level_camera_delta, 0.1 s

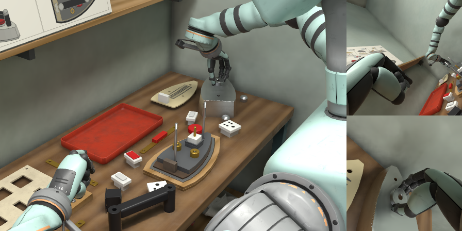R 150 587 1281, 5 100 -3, 67 -1 74, 28, tips 12 18 104, 20 59 105, 5 59 105. L -133 483 665, 18 53 83, -12 85 -51, 0, tips 18 -37 67, 15 -39 104, 5 -37 62. Base. Camera 650, 1 49 87, 100 -3 0

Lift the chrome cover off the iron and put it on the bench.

R500501500500500500485t501513497i499493498m500494498 L500500500500500500500t500500500i500499501m500500500 B500500500
